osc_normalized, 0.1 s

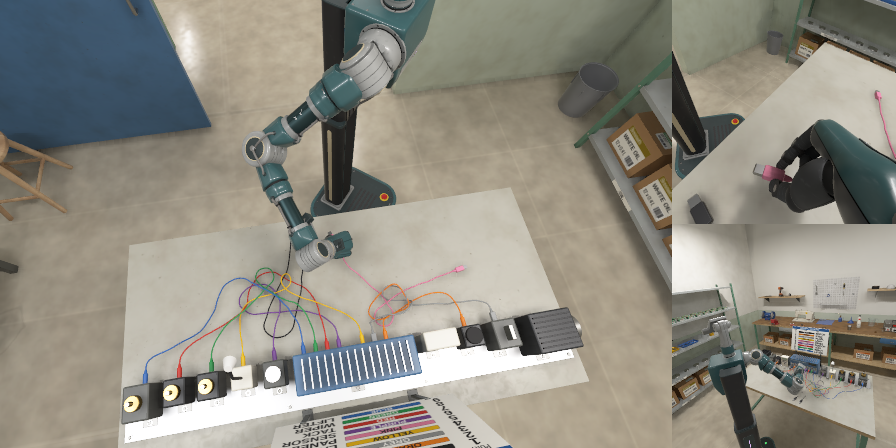R 130 -430 53, -32 18 -93, 64 77 -7, 4, tips 16 32 125, 16 59 125, 7 45 63, -10 42 56, -22 42 51. Base. Camera 330 -775 1142, -19 34 -92, 86 51 1

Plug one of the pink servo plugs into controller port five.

[0.026, -0.030, 0.021, -0.082, 0.008, -0.127, 1.00, 0.000, 0.000, 0.000, 0.000, 0.000, 0.000, 0.000, 0.000, 0.000, 0.000, 0.000, 0.000, 0.000, 0.000, 0.000, 0.000, 0.000, 0.000]
